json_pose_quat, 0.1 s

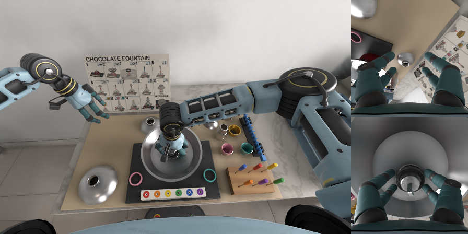R 353 0 107, 0 0 -100, 32 95 0, 56, tips 19 -36 131, 19 36 131, -19 37 131, -19 -36 131. L 484 279 208, 11 -24 -97, 91 42 0, 58, tips 19 38 131, 19 -37 131, -19 -37 131, -19 37 131. Base. Head -3 54. Camera 127 -2 644, 59 -3 -81, -5 -100 0
{"right": {"position": [0.353, 0.000, 0.107], "rotation": [0.000, 0.160, 0.987, 0.002], "gripper": 0.056, "thumb": [0.019, -0.036, 0.131], "index": [0.019, 0.036, 0.131], "middle": [-0.019, 0.037, 0.131], "ring": [-0.019, -0.036, 0.131]}, "left": {"position": [0.484, 0.279, 0.208], "rotation": [0.109, 0.534, 0.835, -0.071], "gripper": 0.058, "thumb": [0.019, 0.038, 0.131], "index": [0.019, -0.037, 0.131], "middle": [-0.019, -0.037, 0.131], "ring": [-0.019, 0.037, 0.131]}, "base": [0.000, 0.000, 0.000], "head": [-0.047, 0.941]}

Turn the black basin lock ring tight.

{"right": {"rotation": [0.000, 0.154, 0.988, 0.002], "gripper": 0.055, "middle": [-0.019, 0.036, 0.131], "ring": [-0.019, -0.035, 0.131]}, "left": {"gripper": 0.059, "thumb": [0.018, 0.038, 0.131], "index": [0.019, -0.037, 0.132], "middle": [-0.019, -0.038, 0.132]}, "head": [-0.049, 0.941]}
